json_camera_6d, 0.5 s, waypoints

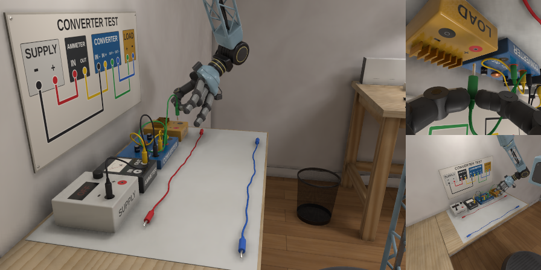R -80 -89 1103, -67 72 -19, 55 30 -78, 5, tips 0 -16 159, 30 95 176, 0 12 161, -30 96 176. Camera 408, 0 -94 -35
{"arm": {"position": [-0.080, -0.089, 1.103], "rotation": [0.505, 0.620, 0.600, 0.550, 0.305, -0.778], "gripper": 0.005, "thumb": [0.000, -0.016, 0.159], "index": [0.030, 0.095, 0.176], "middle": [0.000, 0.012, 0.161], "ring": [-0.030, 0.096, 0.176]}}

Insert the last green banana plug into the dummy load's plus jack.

{"arm": {"position": [-0.082, -0.079, 1.107], "rotation": [0.511, 0.626, 0.589, 0.546, 0.293, -0.785], "gripper": 0.000, "thumb": [0.000, -0.002, 0.149], "index": [0.030, 0.095, 0.176], "middle": [0.000, -0.011, 0.147], "ring": [-0.030, 0.096, 0.176]}}
